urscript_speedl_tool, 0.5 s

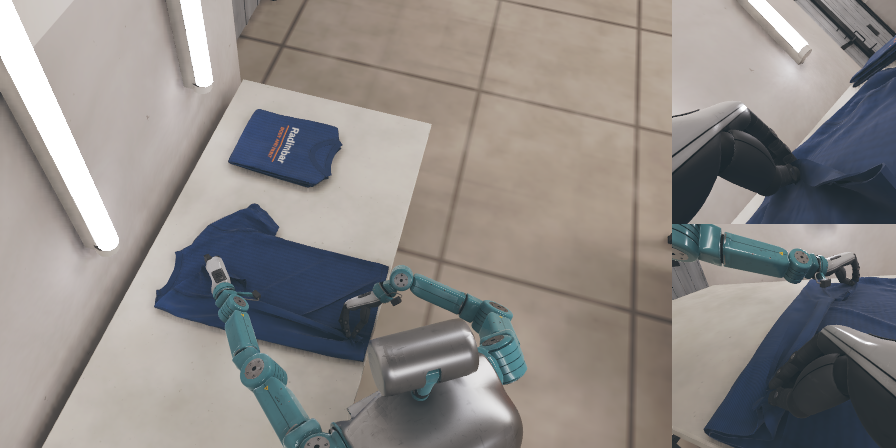R 113 1695 770, -20 67 -72, -96 0 26, 0, tips 13 39 124, 20 52 125, 5 53 124. L -311 1688 987, -32 74 59, 36 67 -65, 0, tips 14 -38 124, 18 -53 125, 4 -53 124. Base. Camera 1726, 3 83 56, 100 -4 0

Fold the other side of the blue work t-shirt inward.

speedl(in_tool([0.001, -0.003, -0.005, 0.00, 0.00, 0.00]), a=5) # right
rq_move(136) # right
set_thumb([-0.001, -0.036, 0.003]) # right
set_index([-0.001, 0.030, -0.002]) # right
set_middle([0.001, 0.024, 0.000]) # right
speedl(in_tool([0.000, -0.003, -0.003, 0.00, 0.00, 0.00]), a=5) # left
rq_move(149) # left
set_thumb([-0.002, 0.036, 0.005]) # left
set_index([0.001, -0.032, 0.002]) # left
set_middle([0.001, -0.022, 0.001]) # left
set_base([0.000, 0.000, 0.000])
